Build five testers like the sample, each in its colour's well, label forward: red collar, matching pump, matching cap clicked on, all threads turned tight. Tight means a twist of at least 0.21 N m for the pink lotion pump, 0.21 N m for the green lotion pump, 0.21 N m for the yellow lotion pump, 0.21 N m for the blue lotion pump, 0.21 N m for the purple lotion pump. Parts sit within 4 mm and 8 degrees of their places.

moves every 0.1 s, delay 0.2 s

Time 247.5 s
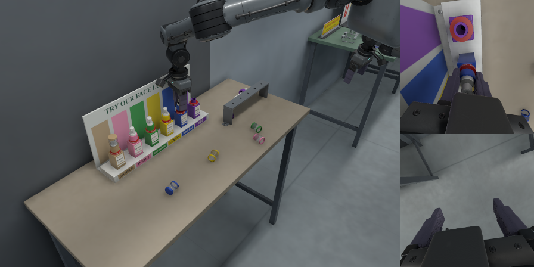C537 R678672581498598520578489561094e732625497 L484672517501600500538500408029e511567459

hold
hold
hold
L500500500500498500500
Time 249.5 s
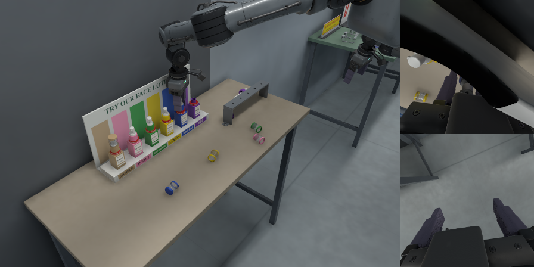C537 R678672581498598520578489561094e732625497 L484671517500600500510500599037e512571458

hold
hold
hold
hold
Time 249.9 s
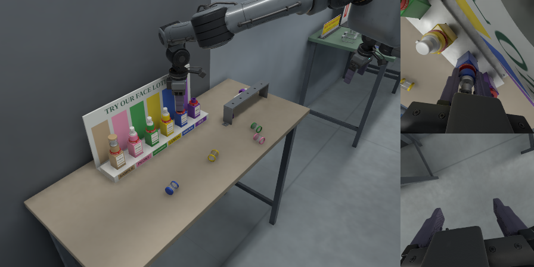C537 R678672581498598520578489561094e732625497 L484672517500600500501500600029e512572458

hold
L500500500500516500500
L500500500500532499500
L500500500500544499500
L500500500500552500500
L501500500500556500500
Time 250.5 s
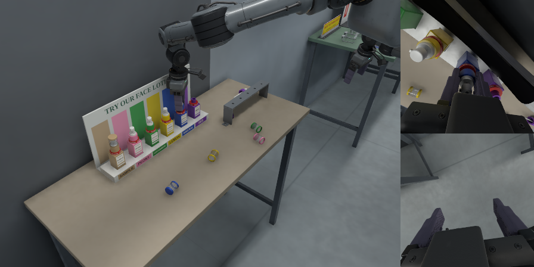C537 R678672581498598520578489561094e732625497 L484672517500600500532500595029e512571458

L500500500500556500500
L500500500500556499500
L500500499500556499500
L501500499500556500500
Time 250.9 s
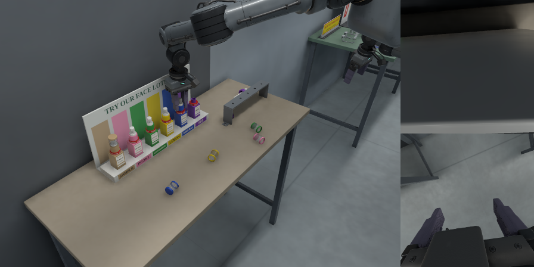C537 R678672581498598520578489561094e732625497 L484672517500600500592500539029e512570458

L501500499500556500500
L500500500499556500500
L500500500499556500500
L500500499499557500500
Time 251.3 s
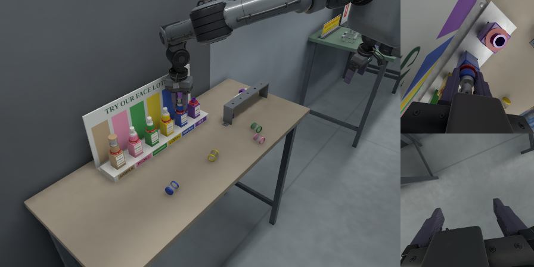C537 R678672581498598520578489561094e732625497 L484672517500600501590500457029e511569458

L500500499500553500510
L500500499500533500508
hold
hold
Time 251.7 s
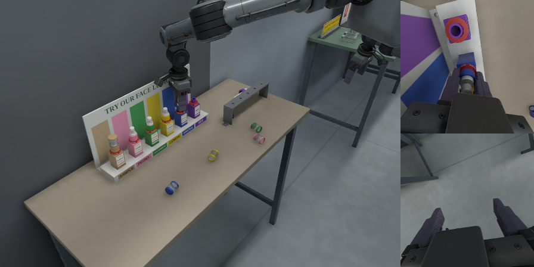C537 R678672581498598520578489561094e732625497 L484672517500600501533501405029e511568459

L500500500499497500500
L500500500500485500500
L500500501500470500500
L500500500500456500500e499499502
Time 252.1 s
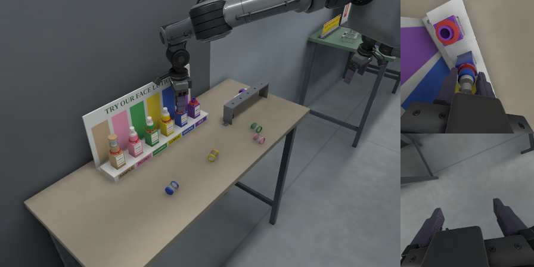C537 R678672581498598520578489561094e732625497 L484672517500600500533500406037e511568459

L500500501500447500500
L500499500500444500500
L500500499500444500500
L500500500500444500500
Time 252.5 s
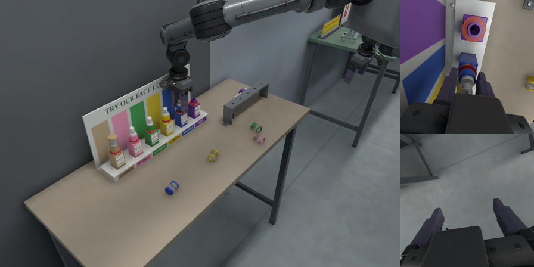C537 R678672581498598520578489561094e732625497 L484672517500600500586500449037e511568459

L500500500500444500500
L500500500500444500500
L500500500500444500500
L500500500500444500500
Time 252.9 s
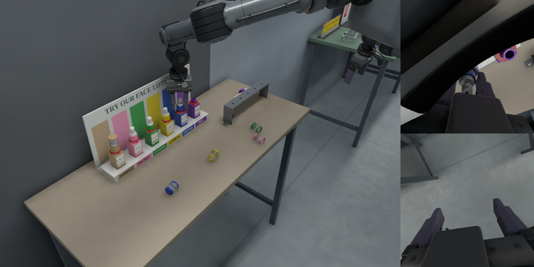C537 R678672581498598520578489561094e732625497 L484672517500600500595500531037e512570458

L500500500500444500500
L500500500500444500500
L500500500500448500479
L501500500500468500500
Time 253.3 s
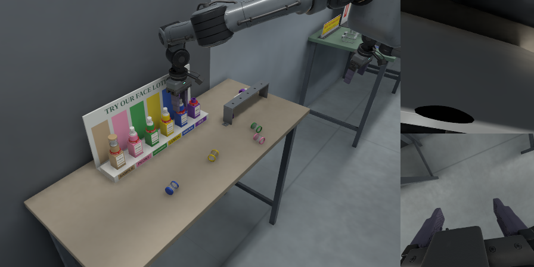C537 R678672581498598520578489561094e732625497 L484672517500600500539500592037e512571458

L500500500500489500500
L500500500500498500500
hold
hold
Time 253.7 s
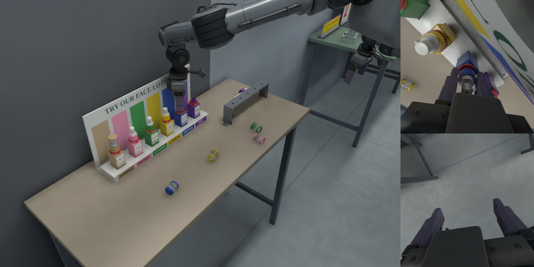C537 R678672581498598520578489561094e732625497 L484672517500600500501500600029e513572458

L500500500500503500500
L500500500500516500500
L500500500500530500500
L500501500500543500500
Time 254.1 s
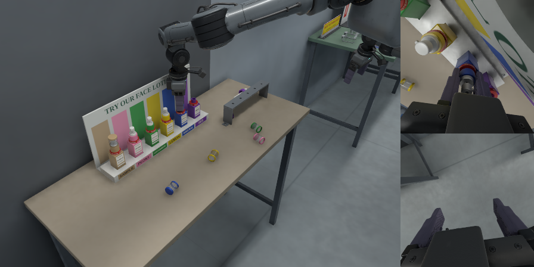C537 R678672581498598520578489561094e732625497 L484672517500600500505500600029e513572458

L500501500500552500500
L500501500500556500500
L500501500500557500500
L500501500500556500500
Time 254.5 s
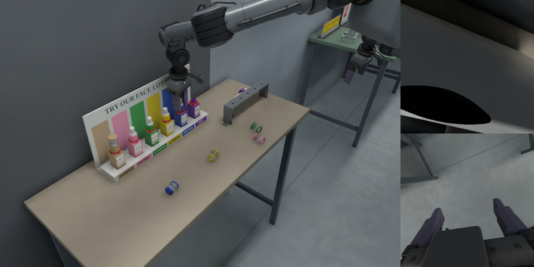C537 R678672581498598520578489561094e732625497 L484672517500600500567500574029e512571458

L500501500500556500500
L500500499500556500500
L500501499500556500500e498494502
L500501500499556500500
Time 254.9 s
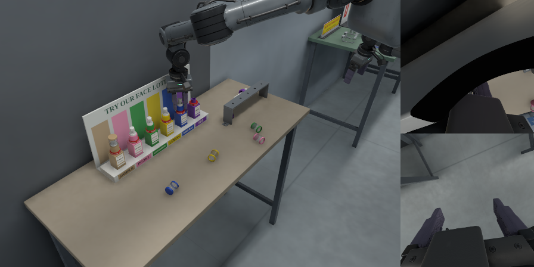C537 R678672581498598520578489561094e732625497 L484672517500600500600500498029e512569458

L500500500499556500500
L500501499500557500500
L500501499500553500510
L500500499499533500508
